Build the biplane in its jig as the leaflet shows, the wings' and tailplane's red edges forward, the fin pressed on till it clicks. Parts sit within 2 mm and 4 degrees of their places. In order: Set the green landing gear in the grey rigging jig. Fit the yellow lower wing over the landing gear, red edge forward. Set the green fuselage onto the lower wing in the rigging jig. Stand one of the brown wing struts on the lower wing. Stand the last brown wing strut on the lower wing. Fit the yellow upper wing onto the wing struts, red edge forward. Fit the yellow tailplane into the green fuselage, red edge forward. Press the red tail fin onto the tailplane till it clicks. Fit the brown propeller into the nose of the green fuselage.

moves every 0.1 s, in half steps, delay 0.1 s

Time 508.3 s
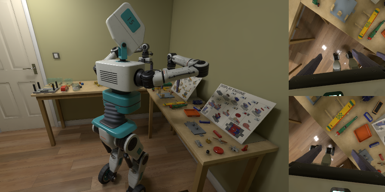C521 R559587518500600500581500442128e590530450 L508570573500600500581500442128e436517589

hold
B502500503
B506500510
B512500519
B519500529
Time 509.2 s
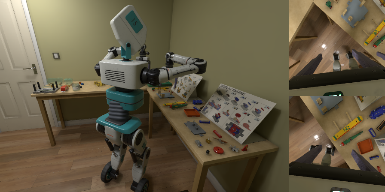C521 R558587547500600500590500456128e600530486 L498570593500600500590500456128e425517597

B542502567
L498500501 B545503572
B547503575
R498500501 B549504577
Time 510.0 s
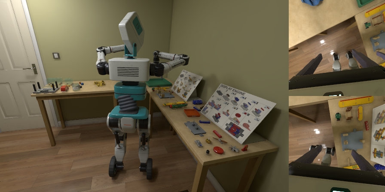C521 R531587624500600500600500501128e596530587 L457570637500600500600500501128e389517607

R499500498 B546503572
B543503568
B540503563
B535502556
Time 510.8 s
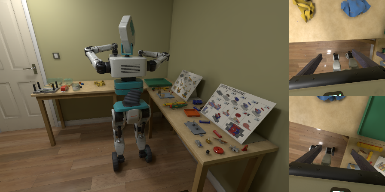C521 R490587668500600500594500535128e563530655 L416570655500600500594500535128e362517604

R503498498 L502498499 B508500513
L506498501
L503500500 B500500495
B500500488
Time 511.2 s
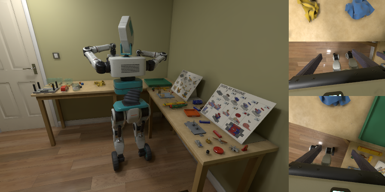C521 R488587669500600500593500536128e561530659 L414570656500600500593500536128e361517605

B500500481
B500500474
R502500499 L502500499 B500500466
B501500460
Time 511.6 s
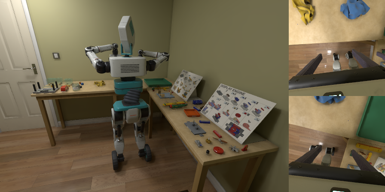C521 R496587667500600500596500529128e569530651 L421570660500600500596500529128e365517613

L503500500 B501500454
L501500502 B500500448
R502500499 B500500442
B500500437
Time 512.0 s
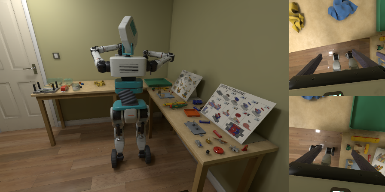C521 R513587662500600500599500513128e582530634 L438570667500600500599500513128e374517629

B500500432
B500500429
B500500426
B500500423
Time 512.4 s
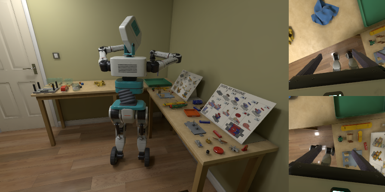C521 R534587650500600500600500491128e595530608 L461570671500600500600500491128e391517648

B500500420
R502500499 L503500500 B500500418
B500500418
B500500418
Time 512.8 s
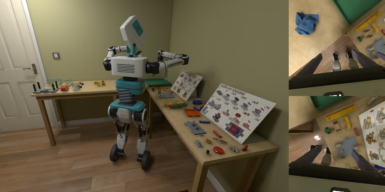C521 R554587631500600500594500467128e603531574 L490570670500600500594500467128e416517665

B500500419
B500500420
B500500422
B500500424
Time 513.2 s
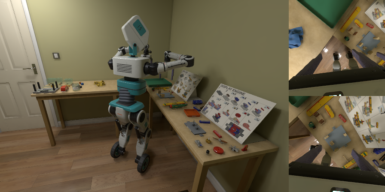C521 R569587608500600500583500444128e602531541 L516570661500600500583500445128e443517675

B500500427
B500500431
L498500501 B500500435
B500500440
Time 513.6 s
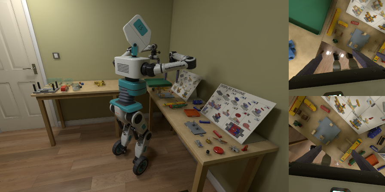C521 R576587585500600500569500428128e594531513 L536570649500600500569500428128e468517678

B500500445
R500500503 B500500451
B500500457
L498500501 B500500464
